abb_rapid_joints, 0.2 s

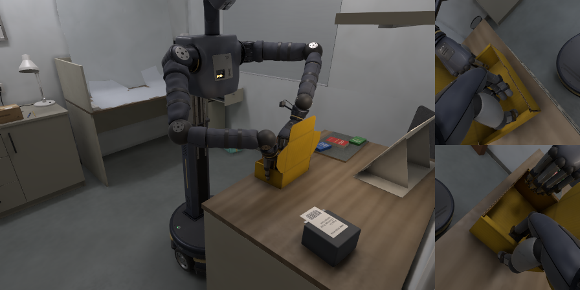R joints 39 30 -53 84 76 -73 -63, 491 -103 854, 1 -6 -100, -12 99 -7, 4, tips 16 32 124, 20 52 125, 4 51 123, -12 48 122, -27 88 110. L joints 93 30 -126 99 -71 31 137, 449 71 904, 2 16 -99, 10 98 16, 25, tips 15 -27 125, 21 -67 125, 4 -67 125, -12 -68 121, -27 -70 109. Torso joints 786. Base. Camera 1002 -909 1442, -64 63 -43, 70 71 -1
T_ROB_R: MoveAbsJ [39.4,29.7,-52.5,83.5,76.5,-73.4,-62.5], vmax, fine, tool0;
T_ROB_R: g_MoveTo 4.3;
T_ROB_R: Set_thumb [15.5,32.1,123.6];
T_ROB_R: Set_index [20.3,52.0,125.4];
T_ROB_R: Set_middle [4.5,50.7,123.4];
T_ROB_R: Set_ring [-11.9,47.8,121.6];
T_ROB_R: Set_little [-27.2,87.9,109.6];
T_ROB_L: MoveAbsJ [93.2,29.5,-126.5,99.4,-70.6,31.5,137.2], vmax, fine, tool0;
T_ROB_L: g_MoveTo 25.1;
T_ROB_L: Set_thumb [14.7,-26.7,124.5];
T_ROB_L: Set_index [20.8,-66.6,124.9];
T_ROB_L: Set_middle [4.2,-66.9,125.1];
T_ROB_L: Set_ring [-12.0,-68.0,121.3];
T_ROB_L: Set_little [-27.2,-70.0,109.4];
Set_torso [786.3];
Set_base [0.0,0.0,0.0];

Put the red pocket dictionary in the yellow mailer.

T_ROB_R: MoveAbsJ [39.2,29.4,-52.7,82.5,76.3,-73.0,-63.2], vmax, fine, tool0;
T_ROB_R: g_MoveTo 0.0;
T_ROB_R: Set_thumb [17.2,52.3,116.3];
T_ROB_R: Set_index [19.7,40.2,119.9];
T_ROB_R: Set_middle [4.6,47.8,121.8];
T_ROB_R: Set_ring [-11.9,45.9,120.7];
T_ROB_R: Set_little [-27.0,89.3,109.5];
T_ROB_L: MoveAbsJ [93.0,29.5,-126.3,99.2,-70.4,31.6,136.9], vmax, fine, tool0;
T_ROB_L: g_MoveTo 37.7;
T_ROB_L: Set_thumb [15.2,-16.7,124.5];
T_ROB_L: Set_index [20.8,-76.6,125.9];
T_ROB_L: Set_middle [4.1,-76.9,125.1];
T_ROB_L: Set_ring [-12.5,-77.0,121.3];
T_ROB_L: Set_little [-27.2,-78.0,109.4];
Set_base [0.2,0.0,0.0];
